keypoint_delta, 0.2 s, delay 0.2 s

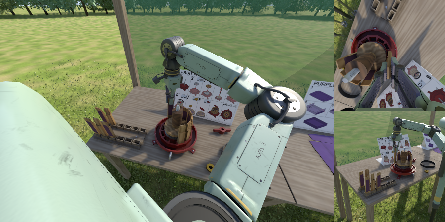R 21 362 454, 0 100 -1, -27 0 96, 7. Base. Camera 1352, 0 69 72, 100 0 0

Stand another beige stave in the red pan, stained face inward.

R510510498498501507502501494
